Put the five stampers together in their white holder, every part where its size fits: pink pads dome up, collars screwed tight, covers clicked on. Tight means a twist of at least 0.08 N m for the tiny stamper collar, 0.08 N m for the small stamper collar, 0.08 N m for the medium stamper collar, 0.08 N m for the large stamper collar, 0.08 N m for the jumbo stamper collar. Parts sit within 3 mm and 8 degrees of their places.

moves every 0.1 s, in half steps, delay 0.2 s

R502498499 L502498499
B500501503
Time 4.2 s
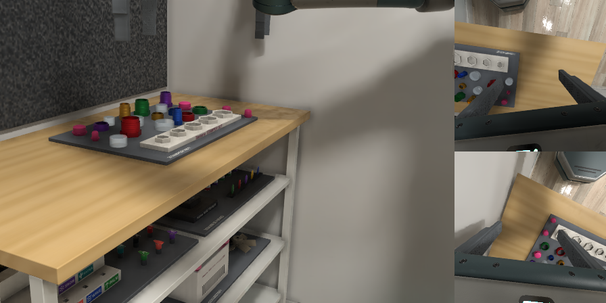C517 R524524619500600500483500402128e527490542 L459515484500600500483500401128e509460415

B501502511
B501504522
B502506534
B502508544
B503510554
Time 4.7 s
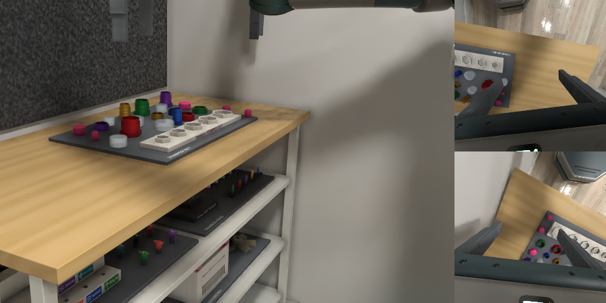C517 R518524613500600500487500401128e524490538 L459515475500600500487500401128e510460410

B503512562
B504513570
B504514575
B504514580
B504515582
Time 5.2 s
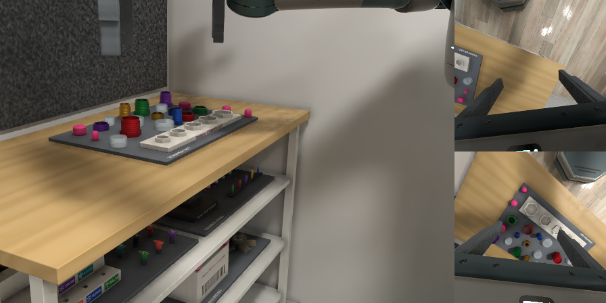C517 R490524578500600500508500400128e513490508 L462515431500600500509500400128e525460381

B504515583
B504515582
B504515580
B504514576
B504513570
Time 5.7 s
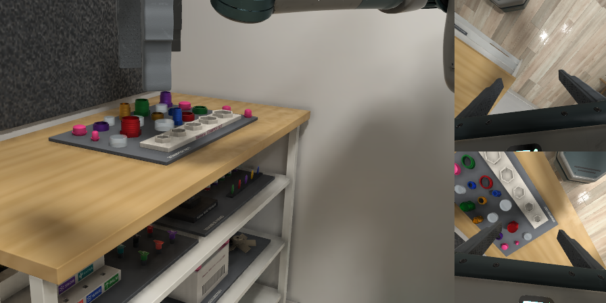C517 R467524528500600500534500406128e508490463 L479515379500600500534500406128e556460344

B503512563
B503510555
B502508545
B502506535
B501504523
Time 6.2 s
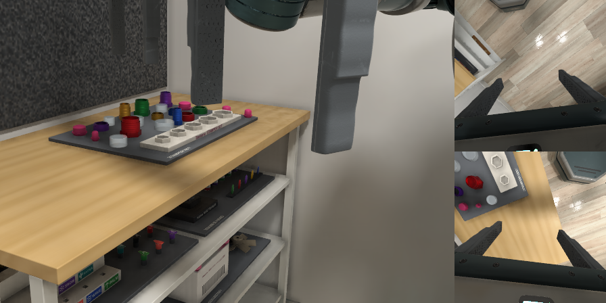C517 R459523475500600500557500418128e514490425 L508515333500600500557500418128e589460321

B501502512
hold
hold
hold
hold
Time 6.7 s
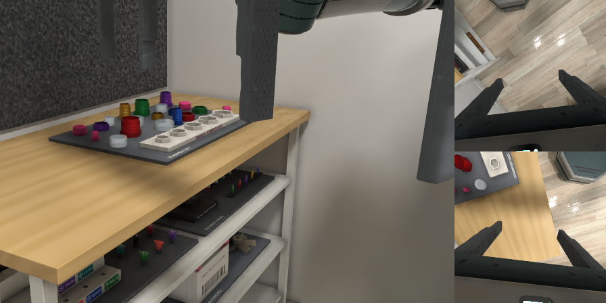C517 R458523463500600500562500422128e518490414 L516515325500600500562500422128e600460316

hold
R500500515e498490501
R496504532500502500497e490472508
R491514566500506500500e479448515
R485522595500512500493e467424531
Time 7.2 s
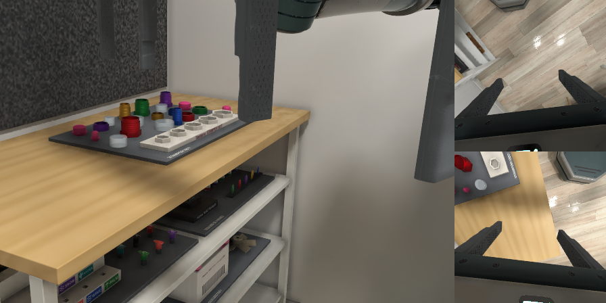C517 R458524464500600500562500421128e518490414 L516515325500600500562500422128e600460316

R481532625499524502500e452418549
R476542645499536502490e433448571
R475550655500550500500e423484587
R476558659502562501488e418518598
R476564659502574501500e417536608
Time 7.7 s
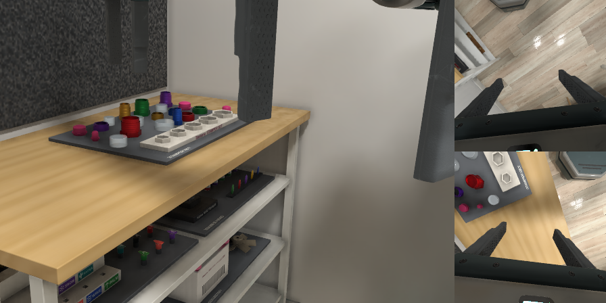C517 R455529484500600499551499414108e511477421 L516515325500600500562500422128e600461316

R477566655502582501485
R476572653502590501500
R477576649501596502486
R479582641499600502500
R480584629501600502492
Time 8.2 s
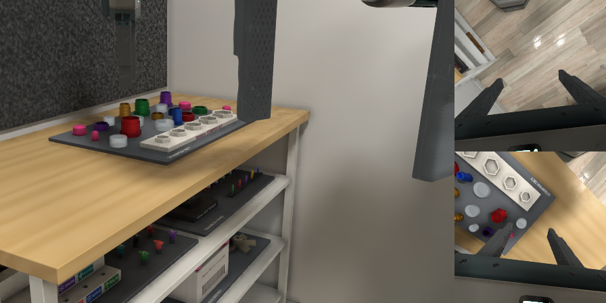C517 R449542514501600500502500400068e495482441 L516515325500600500562500422128e600460316

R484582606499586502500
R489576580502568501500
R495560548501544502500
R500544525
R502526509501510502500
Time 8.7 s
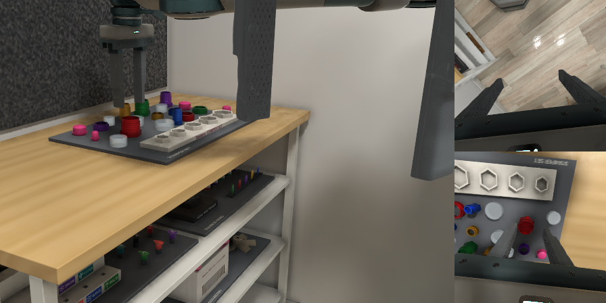C517 R445558536501600499447500416059e486490461 L516515325500600500562500422128e600460316

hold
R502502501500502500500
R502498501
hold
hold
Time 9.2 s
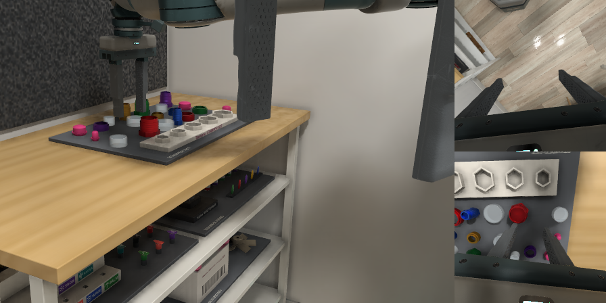C517 R445563538500600500441500420059e486494464 L516515325500600500562500422128e600460316

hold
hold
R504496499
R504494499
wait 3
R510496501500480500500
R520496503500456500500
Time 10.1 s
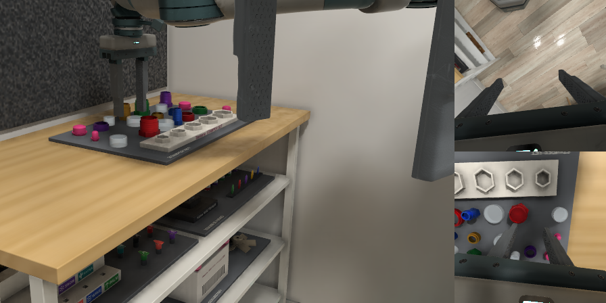C517 R445563538500600500440500420059e486494464 L516515325500600500562500422128e600460316

R531498506499424502500
R539498508499402502500e505520491
R545498510502388501500e505524491
R545498508502386501500e507530488
R540498506500402500500e507524489
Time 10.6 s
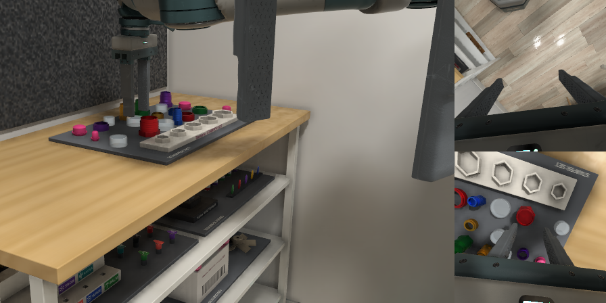C517 R449563539500600500475499403059e486495463 L516515325500600500562500422128e600460316

R532498504500424500500e503514497
R522498504500454500500e503512497
R512498503500476500500e501504498
Re500502500
hold
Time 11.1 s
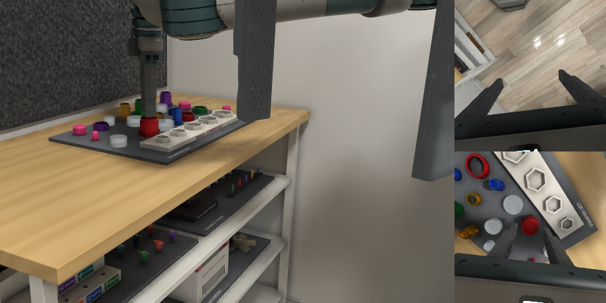C517 R455563540499600500528500404059e487498462 L516515325500600500562500422128e600460316

hold
hold
R502506499
R502516499
R502530499
R502536499
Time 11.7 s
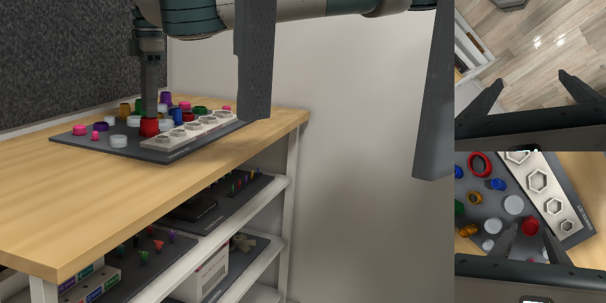C517 R456563541500600500532500405059e487498462 L516515325500600500562500422128e600461316

R502534501
R502528501
hold
hold
hold
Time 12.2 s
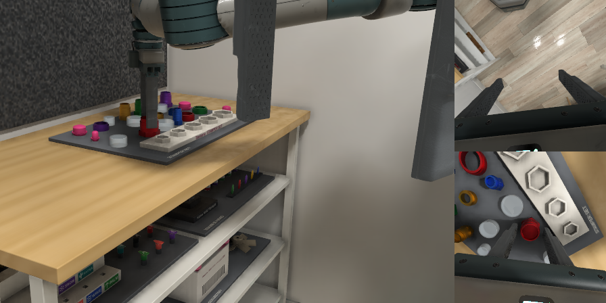C517 R456570541500600500532500405059e487502462 L516515325500600500562500422128e600461316

R502498499500500500460
R502498499500500500460
R502498501500500500460
R502498501500500500490
R502498501500500500490
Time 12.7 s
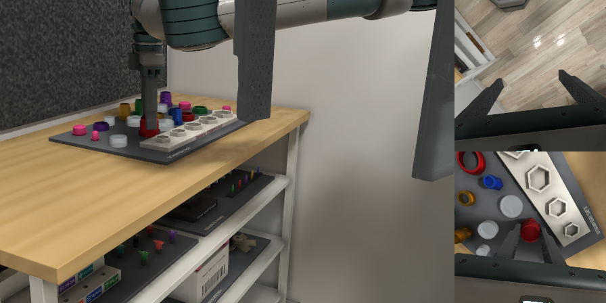C517 R456571540500600500532500405042e487503462 L516515325500600500562500422128e600461316

R502498501500500500490
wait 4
R502486501
R502472501
R505452503500502500500
R514438510500506500500
R537434531500516500500
R560438555500528500500
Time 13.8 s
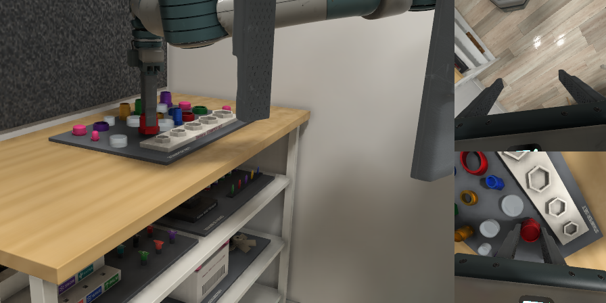C517 R456568541500600500532500405042e487501462 L516515325500600500562500422128e600461316

R587452579500542500500e484486552
R602462598500552500500
R614474607501556498500
R618482610501558498500
R619492611501558498500
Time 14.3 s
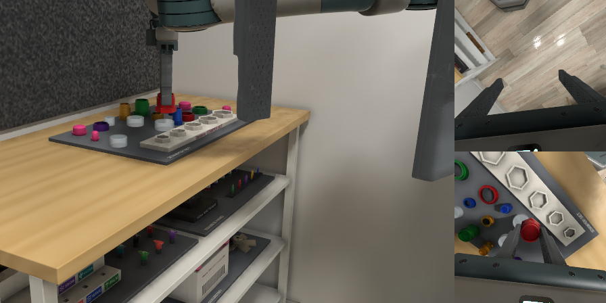C517 R466557551499600500513500401042e484496469 L516515325500600500562500422128e600460316

R618498610500558500500
R609506602500554500500
R598512590500548500500
R575524570500538500500e501518573
R553532549502526499500
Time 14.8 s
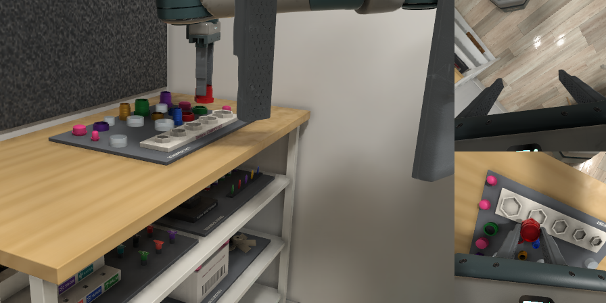C517 R488556572500600500475500403042e481494489 L516515325500600500562500422128e600460316

R532534527502516499500
R517530513
hold
hold
R502502501
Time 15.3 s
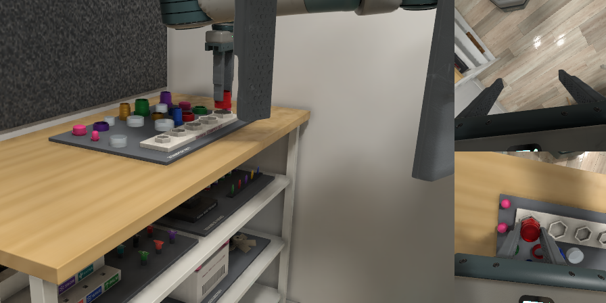C517 R498562582500600500458500409042e482498500 L516515325500600500562500422128e600461316

hold
hold
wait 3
R502498499499500502500
R502502501499502502500
R500506500
